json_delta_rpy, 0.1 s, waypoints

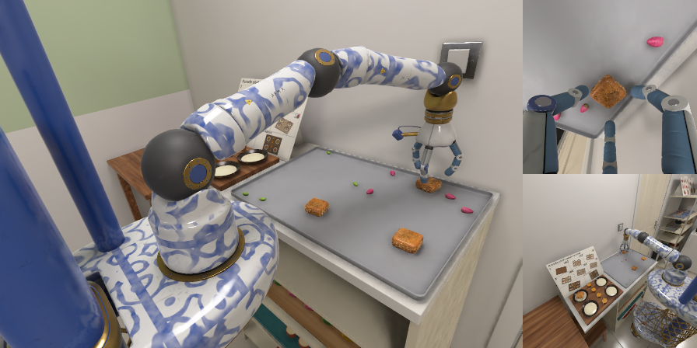R 692 -154 57, 7 -2 -100, 100 6 7, 69, tips 0 -43 146, 37 21 146, -37 21 146. Base. Camera -89 -396 460, 54 70 -46, 75 -65 -11

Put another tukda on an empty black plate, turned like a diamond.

{"arm": {"position": {"x": 0.3, "y": 0.0, "z": -2.6}, "rotation": {"roll": 0.0, "pitch": -0.1, "yaw": 0.0}, "thumb": {"thumb_x": 0.0, "thumb_y": -0.6, "thumb_z": 0.0}, "index": {"index_x": 0.2, "index_y": 0.2, "index_z": 0.0}, "middle": {"middle_x": 0.7, "middle_y": -1.4, "middle_z": 0.0}}, "base": {"forward": 0.0, "left": 0.5, "turn_left": 0.0}}
